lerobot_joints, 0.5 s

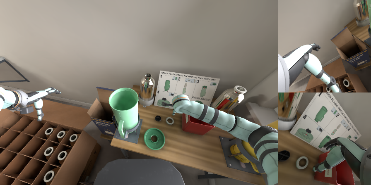R joints 38 49 -53 112 57 -111 127, 457 -235 171, -3 -1 -100, 86 -51 -2, 68, tips 13 -1 105, 18 79 105, 3 80 105. L joints -27 89 29 132 87 -70 60, 357 393 354, 0 0 -100, -100 0 0, 81, tips 13 31 89, 18 -110 90, 3 -111 91. Torso joints 308. Base. Head 0 45. Camera 105 1 735, 66 0 -75, 0 -100 0
{"right_j1.pos": 38.2, "right_j2.pos": 49.3, "right_j3.pos": -53.4, "right_j4.pos": 111.5, "right_j5.pos": 56.8, "right_j6.pos": -111.3, "right_j7.pos": 126.7, "right_grip.pos": 84, "right_thumb_x.pos": 12.7, "right_thumb_y.pos": -0.9, "right_thumb_z.pos": 104.6, "right_index_x.pos": 17.5, "right_index_y.pos": 79.4, "right_index_z.pos": 105.1, "right_middle_x.pos": 3.4, "right_middle_y.pos": 79.8, "right_middle_z.pos": 105.1, "left_j1.pos": -26.9, "left_j2.pos": 88.9, "left_j3.pos": 29.1, "left_j4.pos": 132.3, "left_j5.pos": 87.0, "left_j6.pos": -69.6, "left_j7.pos": 60.0, "left_grip.pos": 100, "left_thumb_x.pos": 12.8, "left_thumb_y.pos": 31.2, "left_thumb_z.pos": 89.1, "left_index_x.pos": 17.9, "left_index_y.pos": -109.9, "left_index_z.pos": 89.6, "left_middle_x.pos": 3.3, "left_middle_y.pos": -110.8, "left_middle_z.pos": 90.7, "t1.pos": 308.1, "forward.pos": 0.0, "left.pos": 0.0, "turn_left.pos": 0.0, "pan.pos": 0.1, "tilt.pos": 45.1}

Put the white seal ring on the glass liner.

{"right_j1.pos": 33.4, "right_j2.pos": 45.1, "right_j3.pos": -61.4, "right_j4.pos": 99.6, "right_j5.pos": 37.5, "right_j6.pos": -91.6, "right_j7.pos": 123.3, "right_grip.pos": 84, "right_thumb_x.pos": 12.7, "right_thumb_y.pos": -0.4, "right_thumb_z.pos": 104.6, "right_index_x.pos": 17.6, "right_index_y.pos": 79.6, "right_index_z.pos": 105.0, "right_middle_x.pos": 3.4, "right_middle_y.pos": 79.5, "right_middle_z.pos": 105.1, "left_j1.pos": -26.8, "left_j2.pos": 89.0, "left_j3.pos": 28.8, "left_j4.pos": 132.2, "left_j5.pos": 86.8, "left_j6.pos": -69.4, "left_j7.pos": 60.0, "left_grip.pos": 100, "left_thumb_x.pos": 12.7, "left_thumb_y.pos": 31.0, "left_thumb_z.pos": 89.4, "left_index_x.pos": 17.8, "left_index_y.pos": -110.0, "left_index_z.pos": 89.5, "left_middle_x.pos": 3.4, "left_middle_y.pos": -110.8, "left_middle_z.pos": 90.7, "t1.pos": 308.8, "forward.pos": 0.2, "left.pos": 0.2, "turn_left.pos": 0.0, "pan.pos": 0.1, "tilt.pos": 45.0}
